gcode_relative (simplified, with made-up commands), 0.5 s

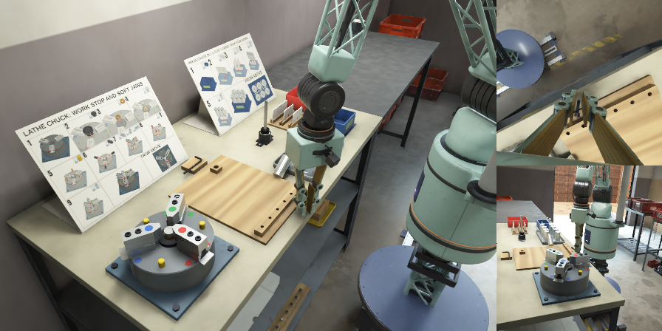R 376 420 25, 0 0 -100, 58 82 0, 13. Base. Camera 94 1133 701, 45 -67 -58, -83 -56 1

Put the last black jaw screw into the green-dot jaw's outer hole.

G91 G1 X0.0 Y0.0 Z-0.5 A-0.1 B0.1 C0.0 S1.1
